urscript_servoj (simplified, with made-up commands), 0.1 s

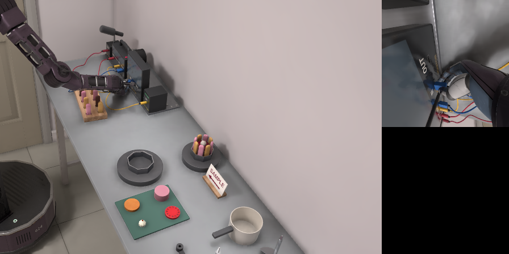R joints 6 43 -7 59 99 -39 112, 504 -414 50, 94 33 -5, -7 4 -100, 6, tips 12 30 103, 24 48 105, 9 50 105, -8 36 47, -18 35 42. Torso joints 833. Base. Camera -885 -1508 1295, 68 35 -64, 54 -84 11
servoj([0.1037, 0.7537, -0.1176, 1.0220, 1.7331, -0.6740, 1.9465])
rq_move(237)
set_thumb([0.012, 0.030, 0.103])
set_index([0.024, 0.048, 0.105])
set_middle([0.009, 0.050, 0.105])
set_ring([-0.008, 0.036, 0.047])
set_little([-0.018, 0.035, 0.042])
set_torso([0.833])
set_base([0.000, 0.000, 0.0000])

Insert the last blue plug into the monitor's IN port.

servoj([0.1067, 0.7549, -0.1182, 1.0194, 1.7308, -0.6737, 1.9474])
rq_move(255)
set_thumb([0.016, 0.060, 0.089])
set_index([0.017, 0.033, 0.098])
set_middle([0.004, 0.035, 0.097])
set_little([-0.018, 0.034, 0.043])
